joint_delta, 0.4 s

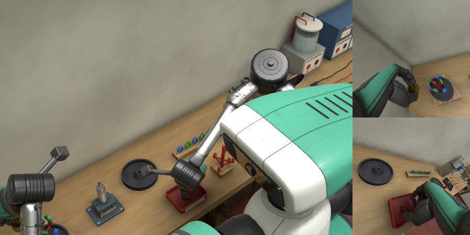R joints 118 8 -110 119 -98 99 -27, 367 2 50, 0 0 -100, 71 -71 0, 23, tips 15 21 125, 15 74 126, 7 43 73, -10 40 65, -22 39 59. L joints -6 79 52 125 70 -103 47, 400 429 252, 1 0 -100, -88 -48 -1, 22, tips 15 -26 124, 24 -63 125, 6 -65 125, -10 -43 56, -22 -42 51. Torso joints 219. Base. Camera -185 446 1020, 57 -43 -70, -60 -80 -1

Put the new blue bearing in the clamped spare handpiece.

R519511524504523516485494t500504499i500497499m500500501r500500501l500500501 L500500500500500500500486t502484496i499506498m500511495r500501500l500500500 B500500500
